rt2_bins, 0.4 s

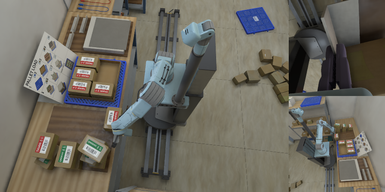R 303 440 60, 10 -1 -100, 100 -1 10, 2. Base. Camera 120 718 1391, 3 -39 -92, -99 -10 0

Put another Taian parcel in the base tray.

0 127 117 178 127 128 138 255 128 128 128
